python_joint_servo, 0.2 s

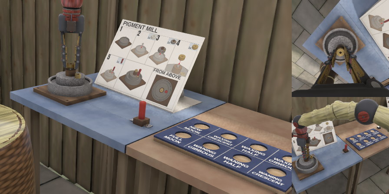R joints -22 48 25 43 0 63 162, 762 298 126, 1 0 -100, 65 -76 0, 27. Torso joints 252. Base. Camera -421 -713 545, 82 47 -33, 52 -85 8
arm.servo_j([-0.386, 0.836, 0.445, 0.754, -0.001, 1.094, 2.825])
arm.gripper.move(0.027)
torso.move(0.252)
base.move(0.000, 0.000, 0.000)

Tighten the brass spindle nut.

arm.servo_j([-0.386, 0.822, 0.474, 0.733, 0.000, 1.094, 2.837])
arm.gripper.move(0.042)
